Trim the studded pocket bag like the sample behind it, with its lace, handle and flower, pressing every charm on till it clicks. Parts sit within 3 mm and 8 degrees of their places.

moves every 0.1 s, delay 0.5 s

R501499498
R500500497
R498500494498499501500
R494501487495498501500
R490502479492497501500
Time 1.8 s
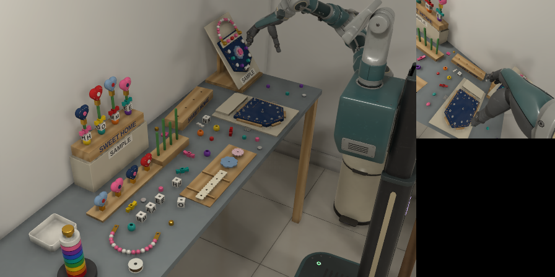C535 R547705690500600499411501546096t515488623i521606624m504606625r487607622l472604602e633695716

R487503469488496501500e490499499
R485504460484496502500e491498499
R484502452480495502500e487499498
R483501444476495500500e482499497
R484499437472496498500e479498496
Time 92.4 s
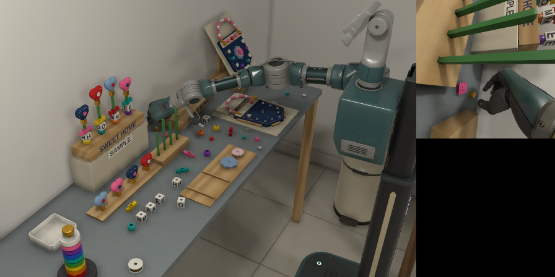C535 R445779676470578556412500453011t515528625i516565625m506544574r490540566l479539559e561722671

hold
R501500499
R501499498t500504500i499498500
Rt500506500i500496500
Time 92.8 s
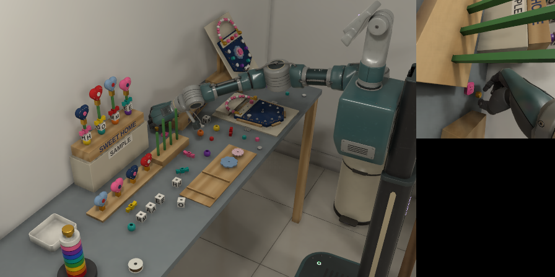C535 R446784676470577556412499453011t515528625i516565625m506544574r490540566l479539559e561725670

Rt500506500i500496500
Rt500505500i500495500
Rt500501500i500499500
Rt501505498i501495498m500500499
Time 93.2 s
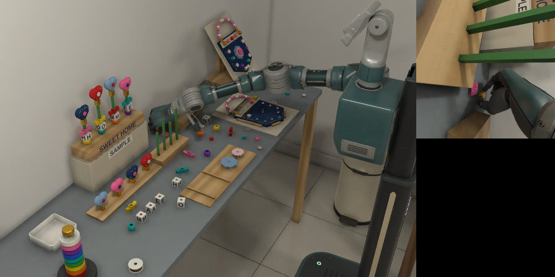C535 R446786676470577556411499454011t515528625i516565625m506544574r490540566l479539559e561726670

Rt501509497i501491497m500500497r500500497l500500497
Rt502512496i502489497l501500497
Rt501511496m500500497r500500497
Rt501512497m500500497r500500497l501501498
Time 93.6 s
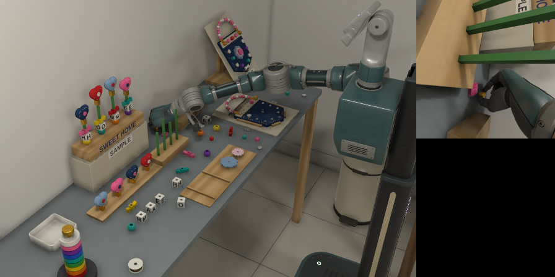C535 R446786676470577556411499454005t515533625i515562625m506543574r490540566l479539559e561726670

Rt501511497m500500497l501500498
Rm500500497r500500497l500500498
Rm500500497r500500497l500500498
R502494499
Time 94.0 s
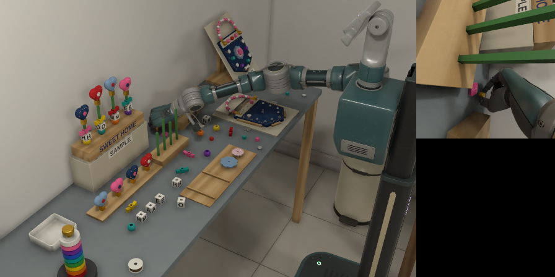C535 R446786676470577556411499454002t515534624i516560625m507544572r490540563l479539557e561726670

R502486499m500500497r500501498l500501498e500490503
R503475499
R507468500
R516462502i501490496m500501498r499501499l500501499
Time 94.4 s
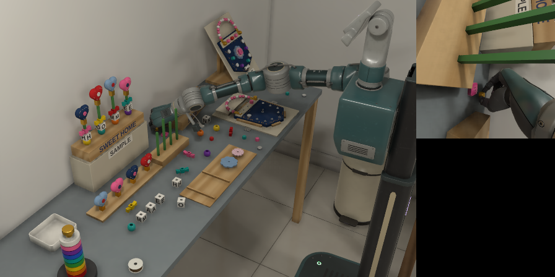C535 R446786676470577556411499454002t515535624i516560625m507544568r490540560l479540555e561726670

R526461505
R538467509
R547477511r500501499e535480545
R553488512e539485542
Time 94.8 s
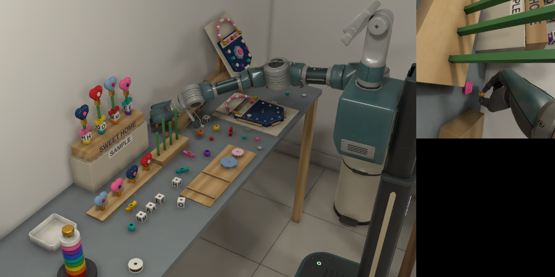C535 R446780676470577556411499454002t515535624i516560625m507544565r491541558l479541552e562722672

R555495512
R555500513
R555500513
R555501513
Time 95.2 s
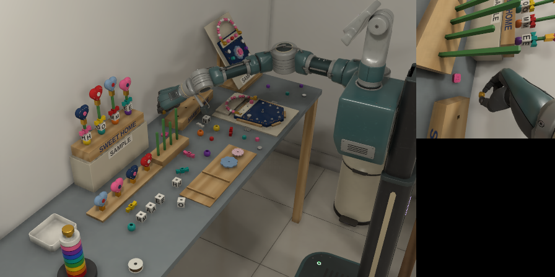C535 R456766678470577556411499453003t515535624i516560625m507545563r490541557l478542551e571713687

R555501513
R555501513e549500521
R555502513e551499518
R553504513e551501514
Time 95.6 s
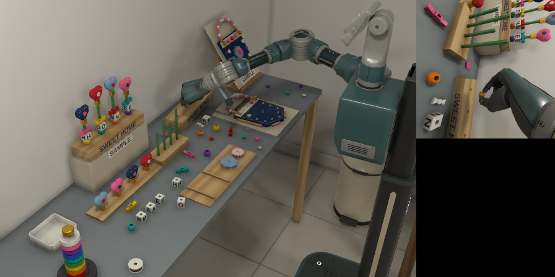C535 R479762684469577557411499453003t515535624i516560625m507545563r490542556l478542551e589709703

R550508512e551503511
R542512510e543504507
R534516507
R523520504
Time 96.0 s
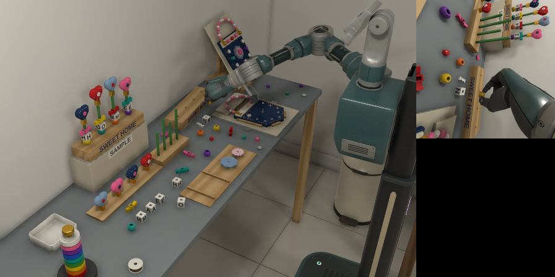C535 R502762689469577557412499453003t515535624i516560625m507545563r490542556l478542551e609709713

R514521502
R506518501
R502512499
R501506499
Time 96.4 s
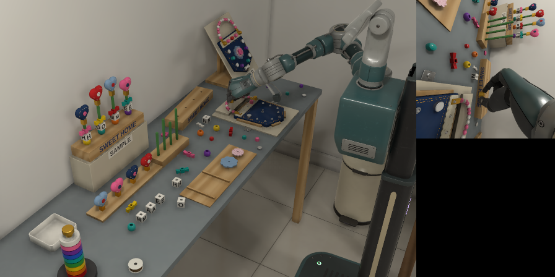C535 R523765694469577557412499453003t515535624i516560625m507545563r490542556l478542551e630710717

hold
hold
R500499499
hold
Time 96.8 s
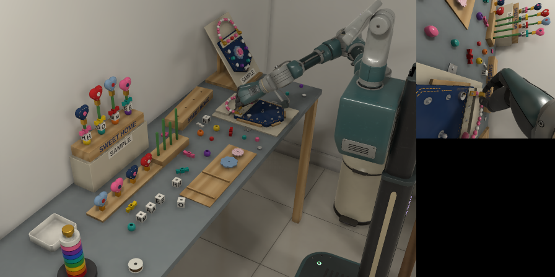C535 R529773696470577557411500454003t515535624i516560625m507545563r490542556l478542551e636713717

hold
R500499499
R499499499
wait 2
Rt502511496r500501499
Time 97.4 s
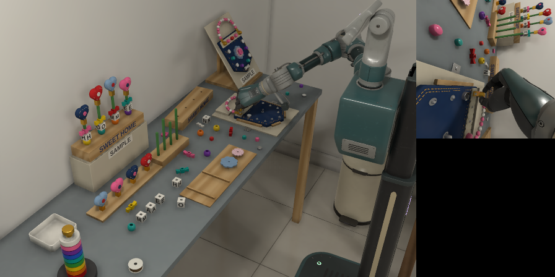C535 R529775696470577557411500454003t515535624i516560625m507545563r490542556l478542551e636714717

hold
R501501498
R502505498
R502507498
R501507499
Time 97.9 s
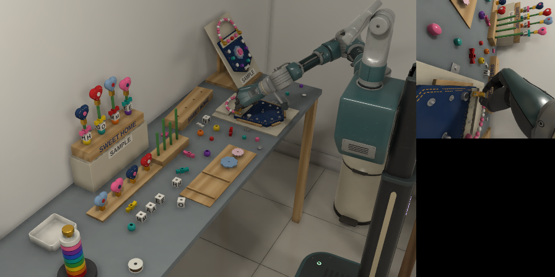C535 R529775696470577557411500454003t515535624i516560625m507545563r490542556l478542551e636714717

R500506499
R500504498
R501502498
hold
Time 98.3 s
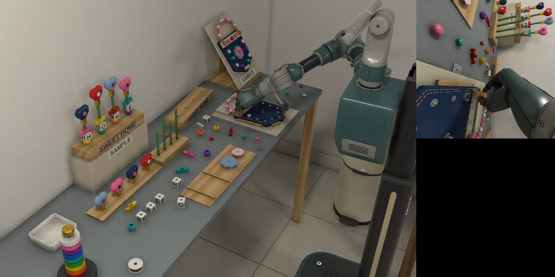C535 R529776696470577557411500454002t515535624i516560625m507545563r490543556l478542551e636714717

hold
Rt502508498i501492498
Rt501503499i501497499
R500500499t500499500i500501500
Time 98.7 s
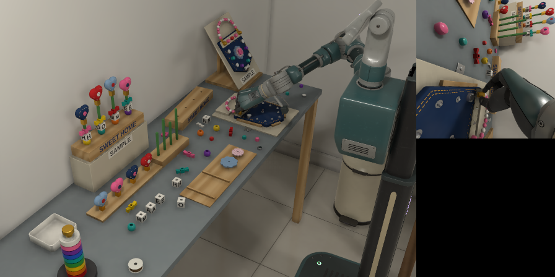C535 R529778696470577557411500454003t515535624i516560625m507545563r490543556l478542551e635716717

Rt500499500i500501500
Rt500498500i499502500
Ri500502500
hold
Rt500498500m500500501r500500501l500500501
Rt501497500m500499505r500498504
Rm500499504r500497505l501498505
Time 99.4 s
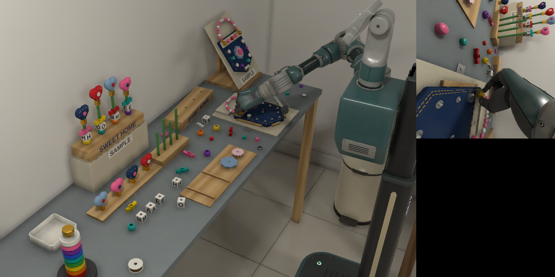C535 R529779696470577557411500454005t514533624i516562625m507545563r490543556l478542551e635716717

R501497499m500499507r500499506l500499503
R501491499m500500504r500500503l501497504
R501484499m499501504r500500502l501498503
R500479498m499500502r500500502
R500478499m500500502
R500485499m500500502r500500502l500501501
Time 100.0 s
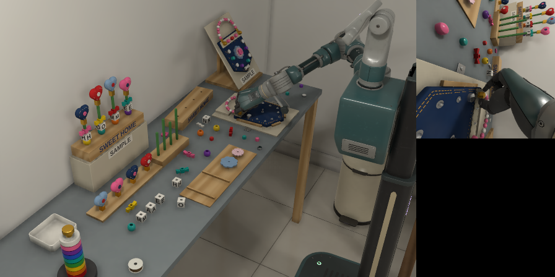C535 R529779696470577557411500454009t515530624i516564625m507544567r490541559l478541553e635716717

Rm500500502r500500502
Rl500501501
Rm500500501l500500501
hold
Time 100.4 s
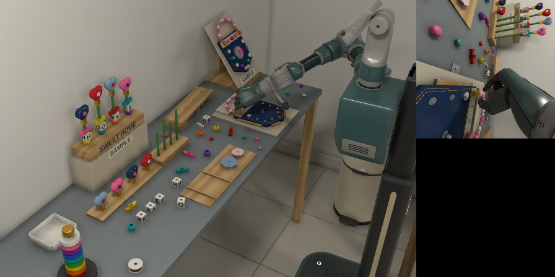C535 R530773696470577557411500454010t515529624i516564625m506544571r490540563l479538558e636714717

hold
Rt500498501i499503501
Rt500490502i499513502
Rt500476502i499527502
Rt500466499i500534498
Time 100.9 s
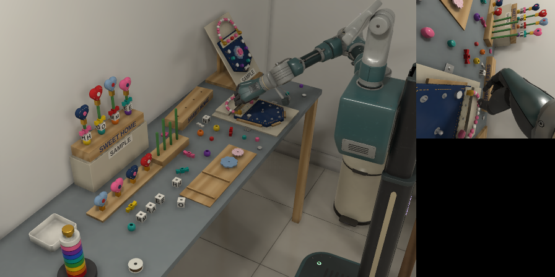C535 R530770696470577557411500454010t515529624i516564625m506543574r490540566l479539559e637712717

Rt500470497i501526496
hold
Rt500492498
hold
Ri500501500
Ri500498501
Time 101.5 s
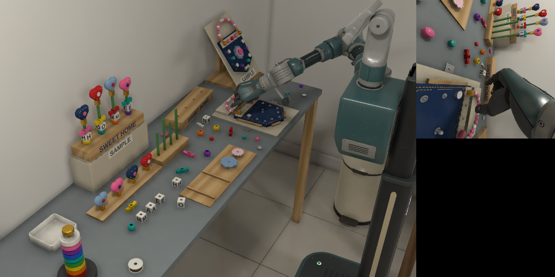C535 R530770696470577557411500454046t515506626i514592627m506544574r490540566l479539559e637712717

Rt500506501i500488501
Rt500511501i500489501
Rt500512501i500489500
Rt500511499i499489491
Rt500511493i499491491
